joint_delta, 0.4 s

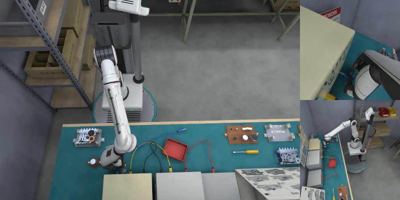R joints -15 9 109 -49 70 105, 606 53 29, 24 24 -94, 3 -97 -24, 0, tips 25 51 155, 26 78 157, 9 64 89, -15 61 79, -32 60 72. Torso joints 304. Base. Camera 731 223 1164, -44 1 -90, 1 100 1

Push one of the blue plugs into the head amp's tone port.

R504518477501503493501t503511495i502492496m500500500r499500500l501500500 B500500500
